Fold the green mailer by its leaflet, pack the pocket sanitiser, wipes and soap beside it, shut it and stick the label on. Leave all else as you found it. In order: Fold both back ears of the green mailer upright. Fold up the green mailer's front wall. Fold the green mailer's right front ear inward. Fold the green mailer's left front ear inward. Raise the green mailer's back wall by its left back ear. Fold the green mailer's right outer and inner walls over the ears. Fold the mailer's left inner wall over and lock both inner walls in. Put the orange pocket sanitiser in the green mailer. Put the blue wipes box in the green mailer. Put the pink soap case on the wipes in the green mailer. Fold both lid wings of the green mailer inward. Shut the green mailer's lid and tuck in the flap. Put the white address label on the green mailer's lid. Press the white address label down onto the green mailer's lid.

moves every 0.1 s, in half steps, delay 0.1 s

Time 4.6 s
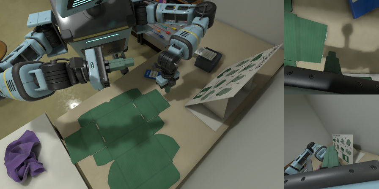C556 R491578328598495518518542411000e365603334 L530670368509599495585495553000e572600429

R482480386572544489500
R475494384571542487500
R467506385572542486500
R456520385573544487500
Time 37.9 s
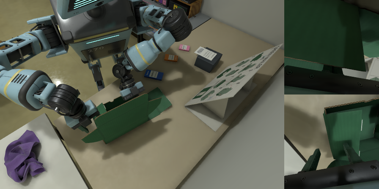C556 R446653313515599496583490555070e365588338 L496665337543562434584500555002e533588391

R503504500
hold
hold
R510524510496506490496
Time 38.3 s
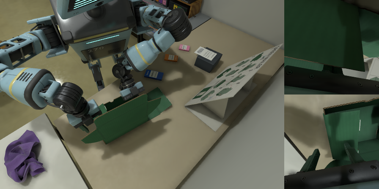C556 R446653313514599495583491555070e366588338 L496665337543562434584500555002e533588391

R517544517488512480485
R514548508483510481500
R510544496479504488490
R507542487473502493500e501504499
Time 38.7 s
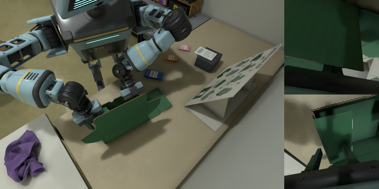C556 R449661315524595482585488552045e362591338 L496666337543562434584500554002e533588391

R504542482472504498489e510498498
R500542480472504500500
R500540483473502502490
R495536482480502500490
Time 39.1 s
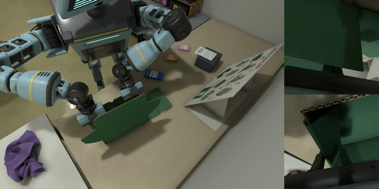C556 R449668312525588460586499551028e364591337 L496665337543562434584500554002e533588391

R495536485489502497490
R494532486496502499490
R497526492501500501490
R498524493503500503490
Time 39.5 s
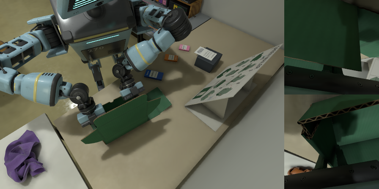C556 R449670310526586456586499551018e363592337 L496665337543562434584500554002e533588391

R500522494501500501491
R501520496500500503492
R504520496500500503493
R506518497501500501494
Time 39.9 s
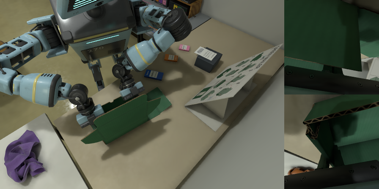C556 R448670310526586456586499551010e362593337 L496665337543562434584500555002e533588391

R506518497501502501495
R507518498500502503495
R507518498500500503495
R507520498
